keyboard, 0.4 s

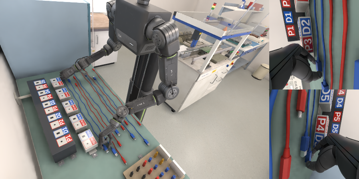R -426 726 882, -69 67 27, -36 0 -93, 13, tips 12 21 104, 13 57 105, 5 37 62, -9 33 56, -18 33 50. L -20 727 366, 19 67 -72, 97 0 25, 12, tips 12 -22 104, 13 -56 105, 5 -37 62, -8 -34 56, -18 -32 50. Base. Camera 743, 12 64 76, 98 -18 0

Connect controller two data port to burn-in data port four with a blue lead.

R> d3 f3 e6 L> f3 w3 q6
